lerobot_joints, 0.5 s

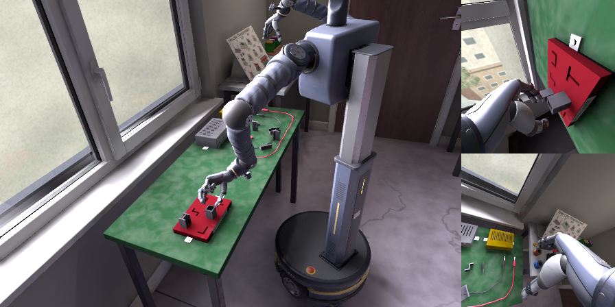R joints 91 42 -65 108 -115 97 -122, 555 -166 500, 0 0 -100, 100 0 0, 96, tips 15 -12 123, 21 106 124, 4 106 125, -13 107 122, -28 104 102. L joints -54 74 -21 109 -19 -87 84, 115 620 94, -41 76 -50, -89 -46 2, 44, tips 15 -17 124, 24 -76 125, 6 -76 125, -10 -40 65, -22 -40 58. Torso joints 846. Base. Camera -670 1060 892, 68 -49 -55, -62 -78 -8
{"right_j1.pos": 90.9, "right_j2.pos": 42.4, "right_j3.pos": -64.9, "right_j4.pos": 107.9, "right_j5.pos": -114.9, "right_j6.pos": 96.8, "right_j7.pos": -121.8, "right_grip.pos": 100, "right_thumb_x.pos": 14.9, "right_thumb_y.pos": -12.0, "right_thumb_z.pos": 123.1, "right_index_x.pos": 21.1, "right_index_y.pos": 105.6, "right_index_z.pos": 124.2, "right_middle_x.pos": 3.9, "right_middle_y.pos": 106.3, "right_middle_z.pos": 125.3, "right_ring_x.pos": -12.5, "right_ring_y.pos": 106.7, "right_ring_z.pos": 121.6, "right_little_x.pos": -28.1, "right_little_y.pos": 104.4, "right_little_z.pos": 102.2, "left_j1.pos": -54.4, "left_j2.pos": 74.0, "left_j3.pos": -21.1, "left_j4.pos": 109.4, "left_j5.pos": -19.1, "left_j6.pos": -87.0, "left_j7.pos": 84.1, "left_grip.pos": 46, "left_thumb_x.pos": 14.8, "left_thumb_y.pos": -17.2, "left_thumb_z.pos": 124.3, "left_index_x.pos": 23.7, "left_index_y.pos": -76.1, "left_index_z.pos": 125.4, "left_middle_x.pos": 6.3, "left_middle_y.pos": -75.7, "left_middle_z.pos": 125.1, "left_ring_x.pos": -9.8, "left_ring_y.pos": -40.0, "left_ring_z.pos": 64.7, "left_little_x.pos": -21.9, "left_little_y.pos": -39.9, "left_little_z.pos": 57.8, "t1.pos": 846.5, "forward.pos": 0.0, "left.pos": 0.0, "turn_left.pos": 0.0}

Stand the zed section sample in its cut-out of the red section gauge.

{"right_j1.pos": 90.9, "right_j2.pos": 42.5, "right_j3.pos": -64.9, "right_j4.pos": 108.1, "right_j5.pos": -115.0, "right_j6.pos": 96.7, "right_j7.pos": -121.7, "right_grip.pos": 100, "right_thumb_x.pos": 14.9, "right_thumb_y.pos": -12.0, "right_thumb_z.pos": 123.1, "right_index_x.pos": 21.1, "right_index_y.pos": 105.6, "right_index_z.pos": 124.3, "right_middle_x.pos": 3.9, "right_middle_y.pos": 106.3, "right_middle_z.pos": 125.3, "right_ring_x.pos": -12.6, "right_ring_y.pos": 106.7, "right_ring_z.pos": 121.6, "right_little_x.pos": -28.2, "right_little_y.pos": 104.3, "right_little_z.pos": 102.2, "left_j1.pos": -50.7, "left_j2.pos": 75.9, "left_j3.pos": -27.4, "left_j4.pos": 115.8, "left_j5.pos": -25.4, "left_j6.pos": -87.5, "left_j7.pos": 84.1, "left_grip.pos": 28, "left_thumb_x.pos": 14.9, "left_thumb_y.pos": -25.5, "left_thumb_z.pos": 124.3, "left_index_x.pos": 23.7, "left_index_y.pos": -66.4, "left_index_z.pos": 125.4, "left_middle_x.pos": 6.3, "left_middle_y.pos": -66.3, "left_middle_z.pos": 125.1, "left_ring_x.pos": -9.8, "left_ring_y.pos": -40.2, "left_ring_z.pos": 65.9, "left_little_x.pos": -20.9, "left_little_y.pos": -39.0, "left_little_z.pos": 59.6, "t1.pos": 847.3, "forward.pos": 0.0, "left.pos": 0.0, "turn_left.pos": 0.0}
